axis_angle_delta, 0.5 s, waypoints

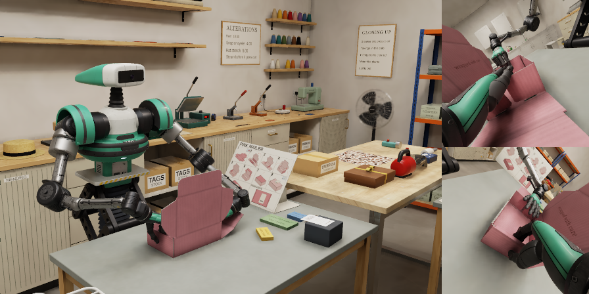R 442 -99 46, 2 14 -99, 2 99 15, 13, tips 16 34 123, 24 63 125, 7 62 124, -10 43 56, -22 42 51. L 446 130 10, -17 -49 -86, 2 87 -50, 28, tips 49 -106 74, 27 -144 97, 4 -153 102, -17 -145 97, -40 -124 85. Base. Camera 1655 -1030 726, -68 70 -21, 72 70 1

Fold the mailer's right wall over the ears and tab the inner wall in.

right position: 0.1 -0.2 -1.9; rotation: -0.99 0.12 0.00 10.4; gripper: 0.0; thumb: 0.0 1.4 -0.4; index: -0.1 -0.9 -0.3; middle: -0.1 -0.8 -0.2; ring: 0.0 0.0 0.1; little: 0.0 0.0 0.0
left position: -0.2 0.1 -1.1; rotation: 0.31 0.95 -0.02 1.3; gripper: 2.9; thumb: 0.2 0.1 0.1; index: 0.0 0.1 0.1; middle: 0.0 0.0 0.0; ring: 0.0 0.0 0.0; little: 0.0 0.2 0.2
base: 0.0 0.0 0.0
